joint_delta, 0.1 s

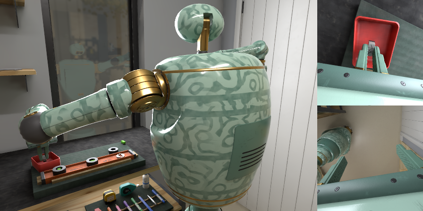R joints 108 14 69 112 26 127 5, 176 -575 350, 0 0 -100, 0 -100 0, 110. L joints 56 58 -54 74 95 -89 44, 539 466 83, 21 0 -98, 12 -99 3, 12. Torso joints 394. Base. Camera -458 536 500, 80 -56 -21, -57 -82 0

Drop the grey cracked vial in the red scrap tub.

L485493499491483524489496 B500500500
